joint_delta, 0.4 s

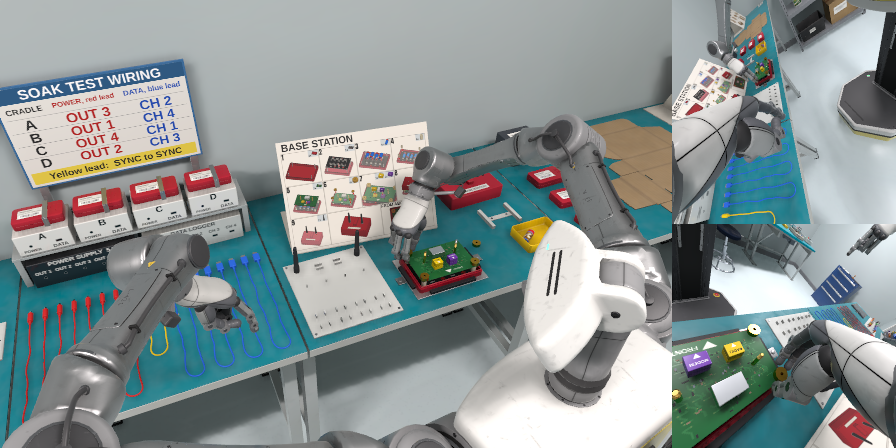R joints 97 55 -131 73 -9 61 61, 641 -234 53, 1 0 -100, -33 94 0, 26, tips 15 29 134, 26 71 135, 7 72 135, -11 44 72. L joints 115 91 -104 118 134 -63 -49, 513 321 231, 0 14 -99, -6 99 14, 0, tips 27 -85 102, 31 -119 131, 6 -44 70, -11 -41 63. Torso joints 626. Base. Camera -112 455 998, 65 -40 -65, -54 -84 -1

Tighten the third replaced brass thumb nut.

R466371553295317814185501t501500500i501499500r500500500 L500501500501500500501500t500500500i500500500m501500499r500501501 B500500500
